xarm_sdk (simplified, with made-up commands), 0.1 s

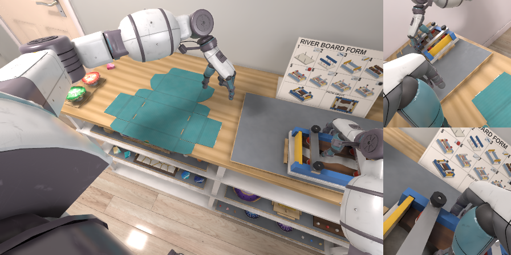R 696 -186 62, 10 2 -100, 96 26 10, 45, tips 22 14 153, 22 103 155, 9 56 78. L 643 261 145, 0 0 -100, 0 100 0, 68, tips 21 3 154, 22 -117 155, 8 -55 93. Base. Camera 107 40 676, 49 32 -81, 55 -84 0
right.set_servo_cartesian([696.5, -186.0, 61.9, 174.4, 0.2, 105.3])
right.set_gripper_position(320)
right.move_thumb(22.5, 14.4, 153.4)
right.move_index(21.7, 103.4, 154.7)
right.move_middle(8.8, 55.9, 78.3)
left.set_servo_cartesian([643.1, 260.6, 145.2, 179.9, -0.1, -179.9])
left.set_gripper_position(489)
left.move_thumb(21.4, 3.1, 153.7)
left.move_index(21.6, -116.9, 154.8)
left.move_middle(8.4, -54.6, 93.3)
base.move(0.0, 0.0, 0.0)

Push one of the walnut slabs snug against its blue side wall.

right.set_servo_cartesian([695.1, -185.8, 61.9, 174.4, 0.2, 105.3])
right.set_gripper_position(314)
right.move_thumb(22.0, 14.7, 153.2)
right.move_index(21.8, 103.0, 154.5)
right.move_middle(8.8, 56.3, 78.0)
left.set_servo_cartesian([646.6, 218.7, 146.2, 179.9, -0.1, -179.4])
left.set_gripper_position(400)
left.move_thumb(21.4, -5.9, 153.7)
left.move_index(21.6, -106.9, 154.8)
left.move_middle(8.3, -54.6, 93.1)
base.move(-0.1, 0.0, 0.0)
